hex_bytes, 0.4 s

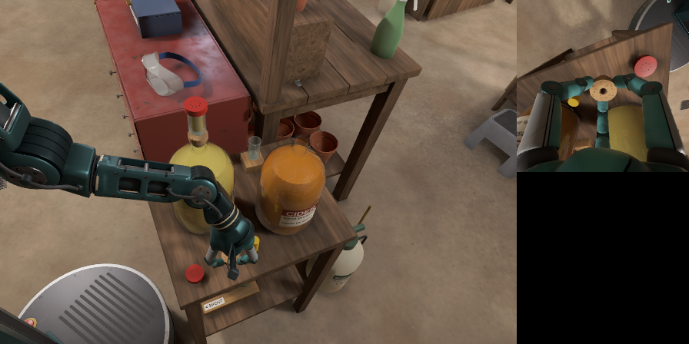R -3 768 342, 0 100 0, -90 0 43, 34, tips 0 -24 151, 22 13 152, -22 13 152. Base. Camera 1559, 6 79 61, 100 -8 0

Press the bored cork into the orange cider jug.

66375241E7F08066ECDE6800800800800800800800800800800800800
